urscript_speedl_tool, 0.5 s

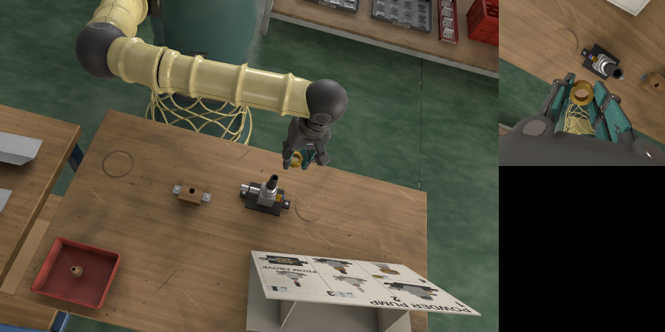R 225 792 438, 0 100 0, -100 0 -4, 34. Base. Camera 964, 12 88 45, 99 -14 0

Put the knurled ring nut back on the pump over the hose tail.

speedl(in_tool([0.082, 0.093, 0.002, 0.00, 0.00, 0.00]), a=5)
rq_move(255)
set_base([0.000, 0.000, 0.000])
